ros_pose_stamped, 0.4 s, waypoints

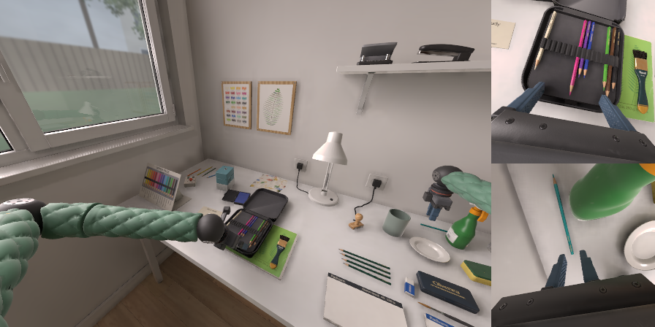R 888 -758 70, -4 -9 -100, -93 38 0, 26. L 640 131 51, 52 -22 -83, -39 -92 0, 104. Base. Camera 151 10 639, 89 13 -43, 14 -99 0
right_pose: {position: {x: 0.8877, y: -0.7578, z: 0.0698}, orientation: {x: 0.557, y: -0.829, z: 0.027, w: 0.040}}
right_gripper: {position: 0.0259}
left_pose: {position: {x: 0.6396, y: 0.1307, z: 0.0510}, orientation: {x: 0.937, y: -0.189, z: 0.288, w: 0.058}}
left_gripper: {position: 0.1035}
base: {forward: 0.0000, left: 0.0000, turn_left: 0.000}

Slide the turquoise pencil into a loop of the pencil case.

right_pose: {position: {x: 0.8890, y: -0.7608, z: 0.0561}, orientation: {x: 0.557, y: -0.829, z: 0.027, w: 0.040}}
left_pose: {position: {x: 0.6405, y: 0.1304, z: 0.0410}, orientation: {x: 0.939, y: -0.189, z: 0.283, w: 0.055}}
base: {forward: -0.0001, left: 0.0000, turn_left: 0.000}
